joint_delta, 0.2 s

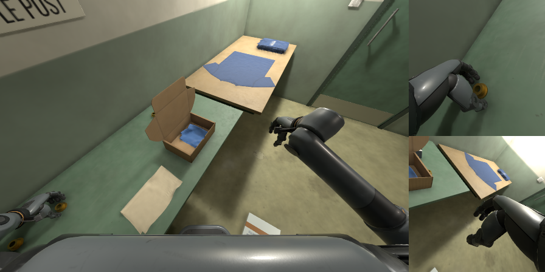R joints -6 56 -7 139 29 -82 50, 472 -295 236, 2 0 -100, 99 -14 2, 50, tips 17 13 124, 27 80 125, 6 80 124, -16 80 121. L joints -51 61 12 79 -69 16 142, 250 648 17, 0 0 -100, -90 -44 0, 55, tips 17 -11 123, 27 -82 125, 6 -83 124, -16 -83 121. Torso joints 739. Base. Head 0 52. Camera 125 0 687, 61 0 -79, 0 -100 0

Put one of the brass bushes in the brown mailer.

R500500500500500500500501t500500500i500500500m500500500r500500500 L499501499501499498502499t500499500i500502500m500502500r500502500 B500500500
